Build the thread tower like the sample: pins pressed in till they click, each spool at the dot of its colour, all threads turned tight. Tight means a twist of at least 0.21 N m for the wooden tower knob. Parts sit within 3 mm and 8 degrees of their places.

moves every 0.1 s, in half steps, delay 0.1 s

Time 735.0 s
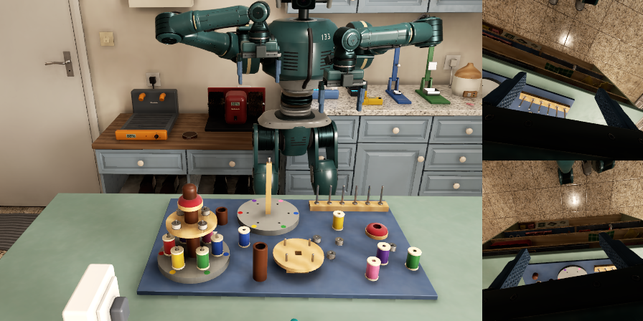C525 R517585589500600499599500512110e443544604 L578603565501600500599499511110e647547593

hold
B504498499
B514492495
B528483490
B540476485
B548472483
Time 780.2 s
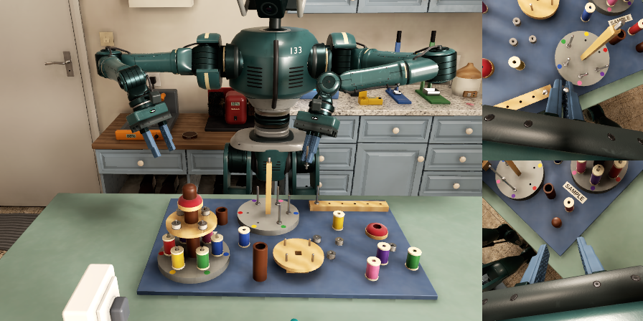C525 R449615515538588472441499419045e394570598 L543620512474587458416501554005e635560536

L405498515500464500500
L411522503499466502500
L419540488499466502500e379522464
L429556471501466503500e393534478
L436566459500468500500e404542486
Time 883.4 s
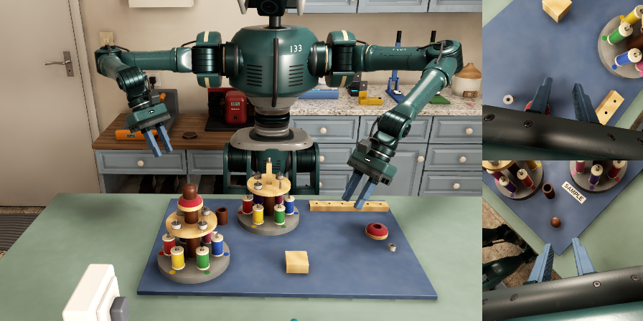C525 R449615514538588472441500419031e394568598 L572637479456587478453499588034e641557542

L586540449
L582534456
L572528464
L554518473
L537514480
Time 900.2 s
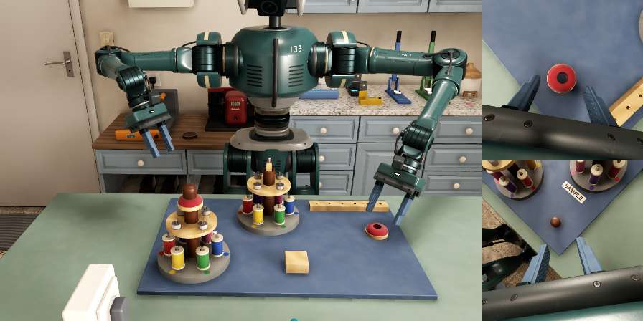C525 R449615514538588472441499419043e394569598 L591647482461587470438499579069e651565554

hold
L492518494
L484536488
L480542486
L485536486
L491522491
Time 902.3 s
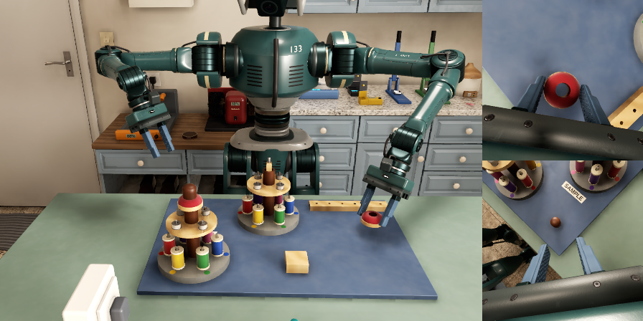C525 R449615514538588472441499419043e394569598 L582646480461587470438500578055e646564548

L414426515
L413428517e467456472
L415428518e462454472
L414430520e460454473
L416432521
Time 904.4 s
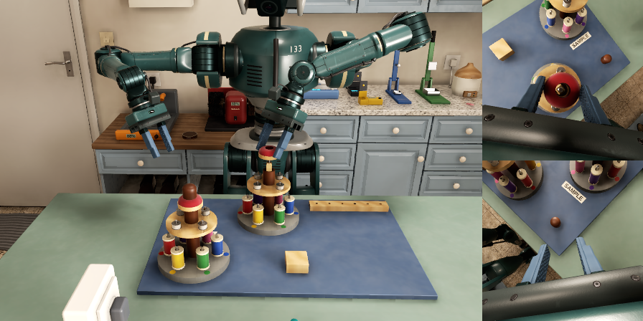C525 R449615514538588472441499419043e394569598 L518609498462587470438500578055e610538529

L500526500
L500520500
L500516500
L500516500
L500520500
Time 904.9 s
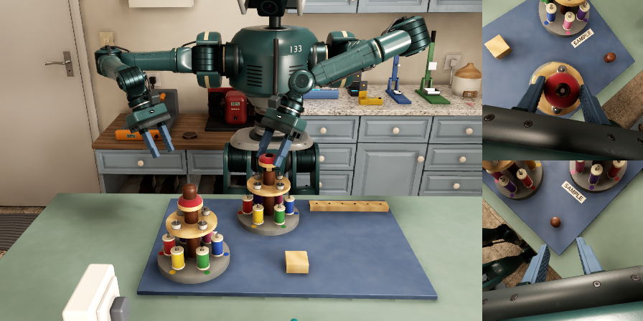C525 R449615514538588472441499419043e394569598 L519615498462587470438500578055e609540527

L500522500
L500518500
L500510500
hold
hold
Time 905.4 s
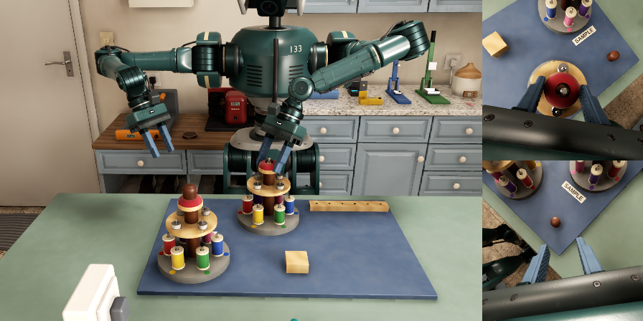C525 R449615514538588472441499419043e394569598 L519619498462587470438500578055e608543526

hold
L500500500500500500511
hold
hold
hold
L500494500
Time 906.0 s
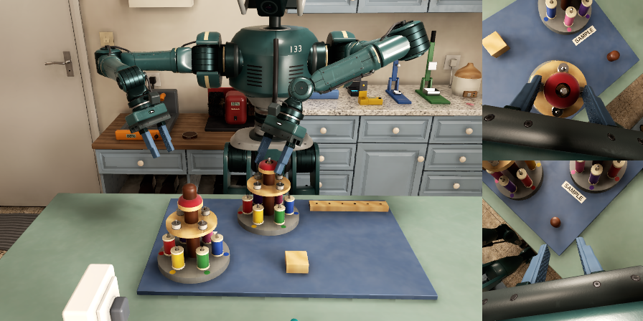C525 R449615514538588472441499419043e394569598 L519619498462587470438500578066e608543526

L498480499e497484505
L489472495
L474476489
L453488481500500500479
L430500474
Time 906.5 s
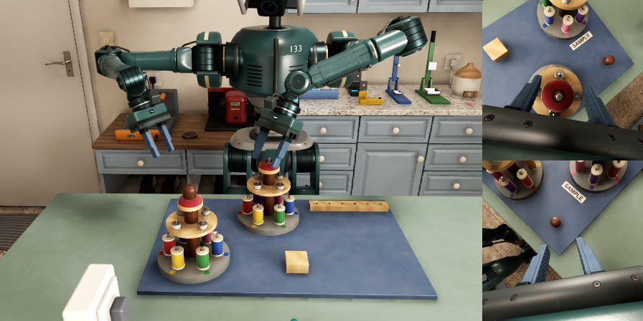C525 R449615514538588472441499419043e394569598 L515614497462587470438500578066e606540526

L419516480
L413534495
L419550511e413526486
L426562523e417526492
L434568534e424534496
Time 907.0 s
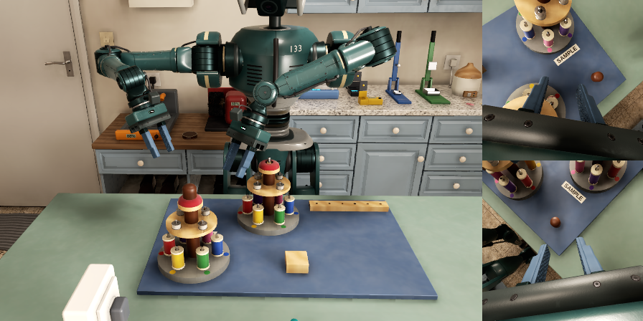C525 R449615514537588472441499419043e394568598 L494622495462587470438500578045e586545521

L439572541
L442570545
L444566546
L447558543
L454546538e452548507
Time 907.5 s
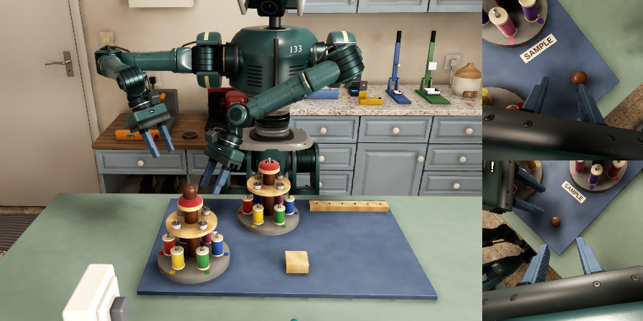C525 R449615514538588472441499419043e394569598 L478640506462587469438500578045e567556521

L463532529e469550505
L473520518
L487510509
L494504504
L500500500
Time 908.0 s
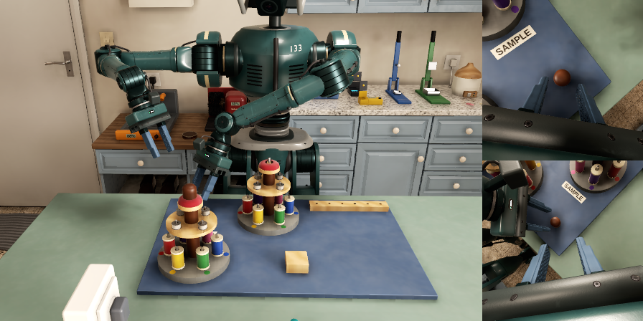C525 R449615514538588472441499419043e394568598 L471647511462587469438500578045e559565523

hold
hold
L493518492e496526500
L485538486e496554503
L483542485e496564504
L486534488e495554506
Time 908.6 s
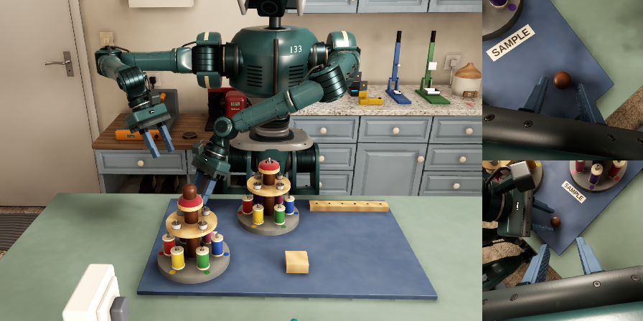C525 R449615514538588472441499419043e394569598 L469651510462587469438500579045e558571523

L490522493e497536505
L493510496
hold
L500502500
hold
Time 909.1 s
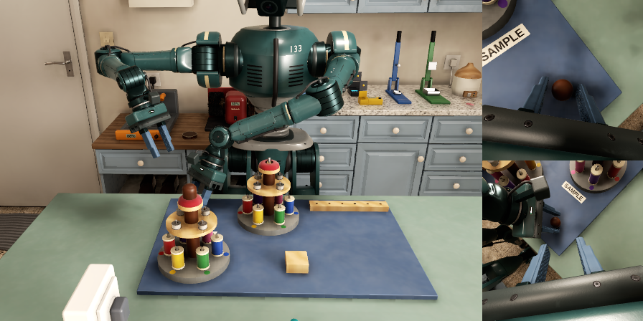C525 R449615514538588472441499419043e394568598 L467656508461587469438500579045e557579524

L500500500500500500460
L500500500500500500460
L500500500500500500460
L500500500500500500465
hold
hold
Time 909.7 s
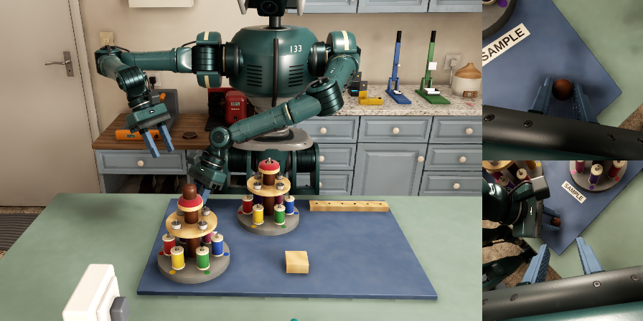C525 R449615514538588472441499419043e394568598 L467656508461587469438500579030e557579524

L502492501
L504474500
L515452496
L530432495
L546420494
L555414492
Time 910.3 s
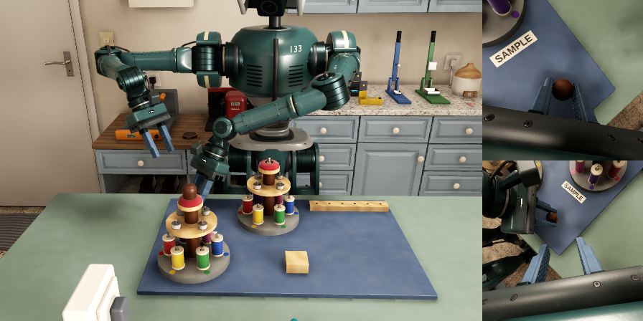C525 R449615514538588472441499419043e394568598 L470647508461587469438500579030e562573522

L560416487e564438487
L566416484e573438492
L569418483e575442497
L572422482
L574426481
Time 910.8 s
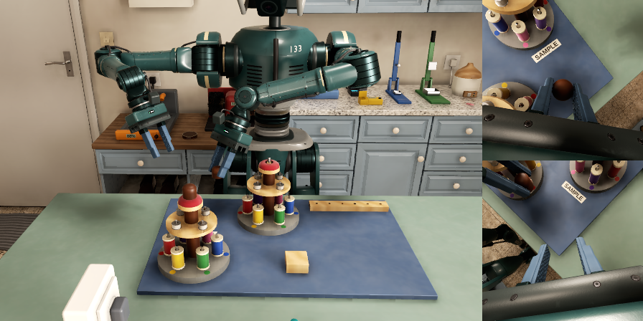C525 R449615514538588472441500419043e394568598 L486624504461587469438500578030e580557519

L577430480
L580436482
L585448482
L581468485
L572494491
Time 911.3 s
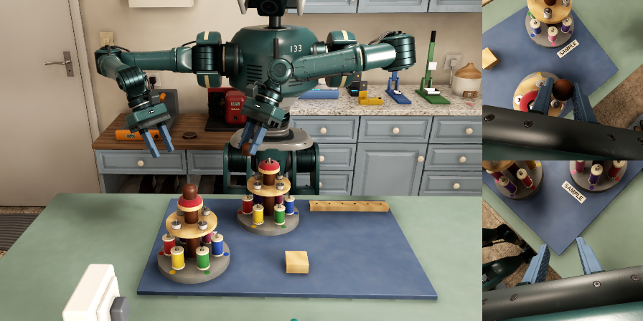C525 R449615514538588472441500419043e394568598 L507607500461587469438500578030e602549522

L549512495
L528520498e525504508
L510518498
hold
hold
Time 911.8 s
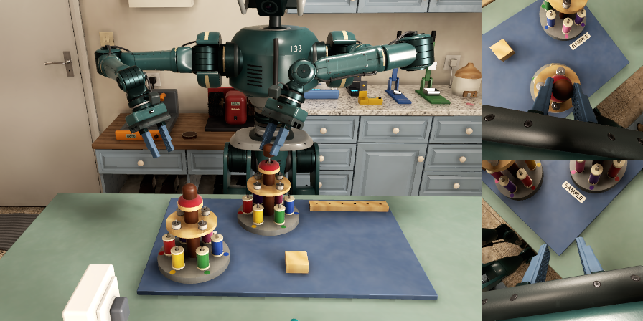C525 R449615514538588472441500419043e394568598 L518608498461587470438500579030e613550526

hold
L502504501
L502508501
L500512500
L500512500
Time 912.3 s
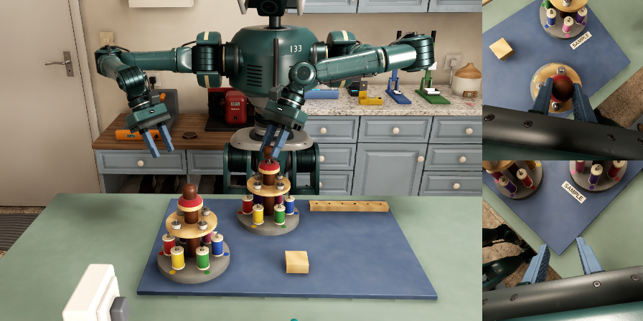C525 R449615514538588472441499419043e394568598 L519610498462587469438500578030e613550525

L500510500
L500508500
L500506500
L500506500
hold
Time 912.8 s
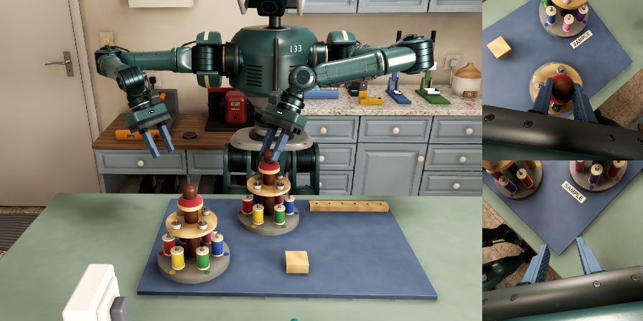C525 R449615514538588472441499419043e394568598 L519612498461587469438500578030e613552525

hold
L500504500500500500513
hold
hold
hold
L500498500505500494500
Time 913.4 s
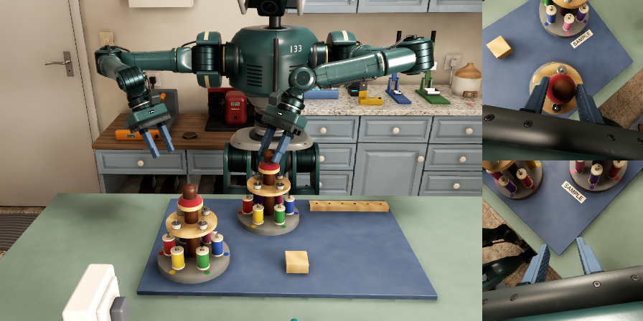C525 R449615514538588472441499419043e394568598 L519613498461587470438500578043e613552525

L502498501513500482500
L502498501519500476500
L502498501521500472500
L504500502523500471500
L504502502523500471500
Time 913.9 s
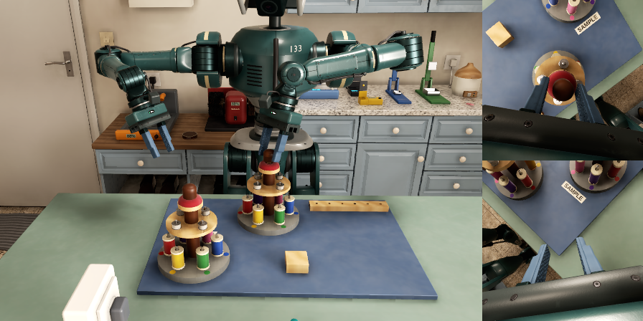C525 R449615514538588472441499419043e394568598 L519612498478596482438500579043e605549523

L504504502521500472500
L502506501521500472500
L501504503520476479500
L501502503512432490500
L502500501502398496500e488480505
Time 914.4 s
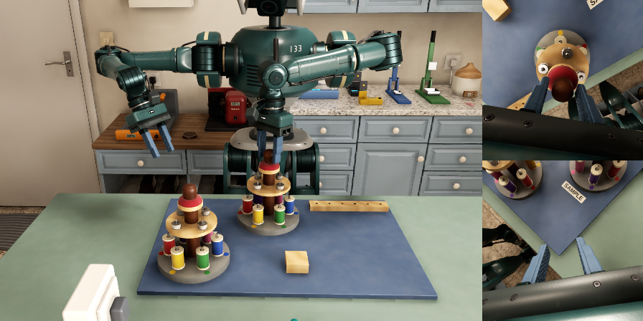C525 R449615514538588472441499419043e394568598 L520613499501600501429500570043e591548521

L501500498498388499500
L500500500498386499500
L498500499500386500500
L500500500500388500500
L500500500500388500500
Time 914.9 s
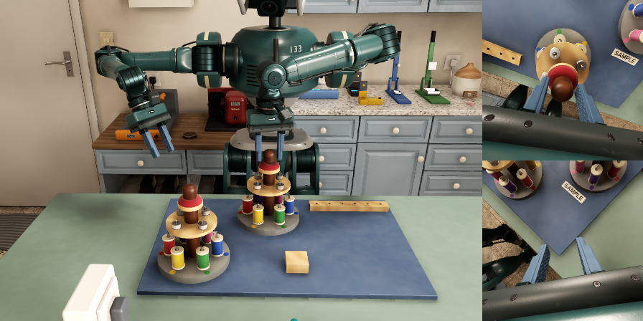C525 R449615514538588472441499419043e394569598 L520613499501600501403501477043e589544522

L499500502500386500500
L500500500498386499500e490472511
L500500500498386499500
L500500500500386500500
L500500500500400500500
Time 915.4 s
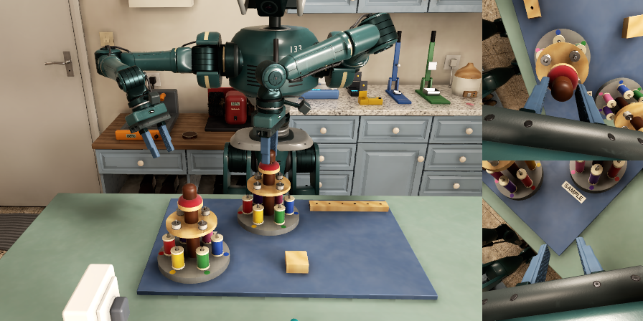C525 R449615514538588472441499419043e394569598 L520613499501600500470501405043e587538524

L500500500500424500500
L499502502500442500500e477460520
L498502504500448500500e441422547
L498498499500454500500e426416559
L499496497499472502500
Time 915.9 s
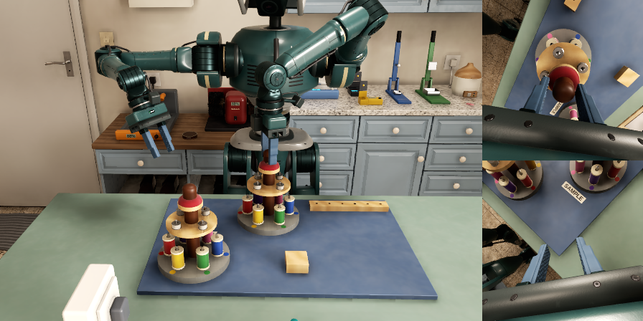C525 R449615514538588472441499419043e394568598 L520614499501600501533500405043e580527530

hold
L503502499500500500500
hold
hold
hold
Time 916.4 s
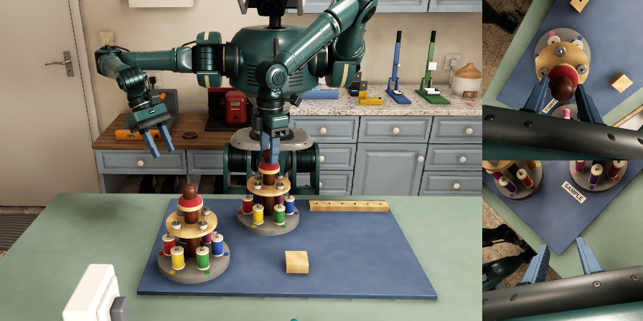C525 R449615514538588472441499419043e394568598 L520613499501600500540500408043e574522535

L501500498500500500460
L501500498500500500460
L500500500500500500463
hold
L500500500500512500500
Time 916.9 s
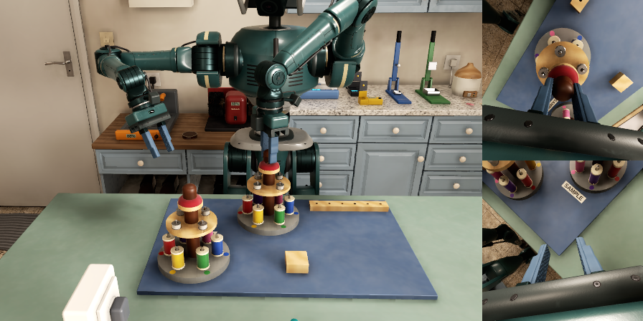C525 R449615514538588472441499419043e394568598 L520613499501600500540500408030e574522534

L500500500500554500500
L501500498500594500500
L501500498500612500500
L501500498500616500500
L501500498500616500500e521524484
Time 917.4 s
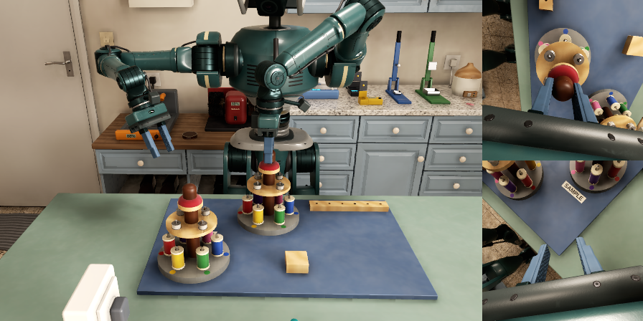C525 R449615514538588472441499419043e394568598 L520613499501600500474501403030e579525531

L501500498500616500500
L502500496500616500500
L502498496500616500500
L502498496500614500500
L500498496500616500500
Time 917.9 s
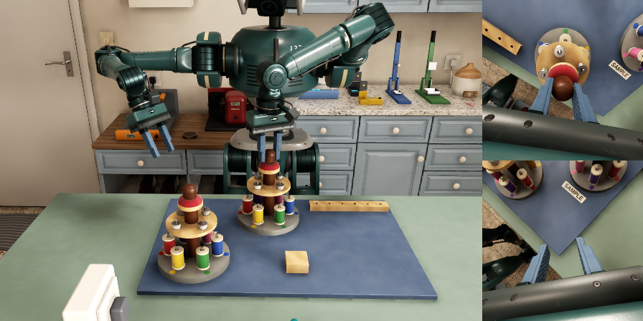C525 R449615514538588472441499419043e394569598 L520613499501600501403501475030e584532527

L500498496500614500500
L500498496500616500500e509520491
L500498496500616500500
L500498496500616500500
L500498496499616502500
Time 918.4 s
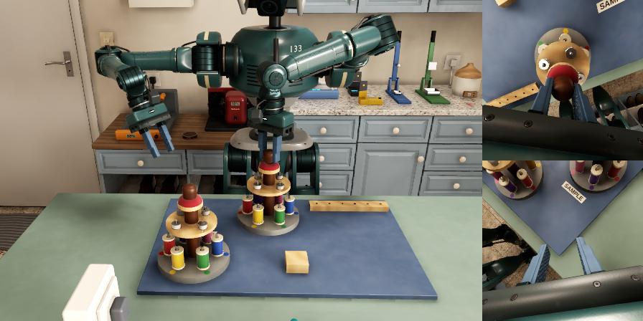C525 R449615514538588472441499419043e394568598 L520613499501600501429500571030e588539524

L499498497499616502500
L499498497500614500500
L499498497500616500500e503516495
L499498497499616502500
L499498497502616501500
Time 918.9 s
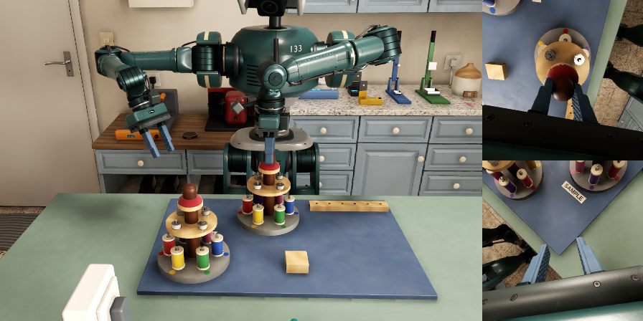C525 R449615514538588472441499419043e394568598 L520613499501600500526499597030e590545522

L498498499502616501500
L498498499502616501500
L500498500502614501500e504512497
L500498500500602500500
L500498500500562500500
